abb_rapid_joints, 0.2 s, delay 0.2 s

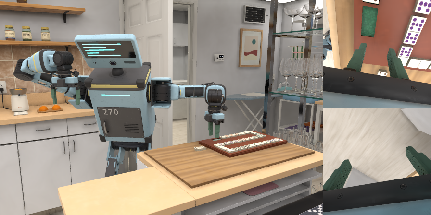R joints 148 42 -92 114 -60 98 -107, 396 -172 263, 0 0 -100, 0 100 0, 110. L joints 118 124 -90 129 90 -93 -51, 207 549 68, 0 1 -100, 83 56 0, 43. Torso joints 417. Base. Camera 1584 474 470, -97 -14 -18, -15 99 -1
T_ROB_R: MoveAbsJ [148.3,42.4,-92.2,114.0,-59.7,98.1,-106.6], vmax, fine, tool0;
T_ROB_R: g_MoveTo 110.0;
T_ROB_L: MoveAbsJ [118.2,123.9,-90.1,128.9,89.9,-92.8,-51.2], vmax, fine, tool0;
T_ROB_L: g_MoveTo 42.8;
Set_torso [417.2];
Set_base [0.0,0.0,0.0];

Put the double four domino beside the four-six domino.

T_ROB_R: MoveAbsJ [148.5,42.5,-92.1,114.1,-59.6,98.2,-106.6], vmax, fine, tool0;
T_ROB_L: MoveAbsJ [117.0,107.1,-92.1,130.3,89.0,-89.6,-36.9], vmax, fine, tool0;
Set_base [0.0,0.3,0.0];
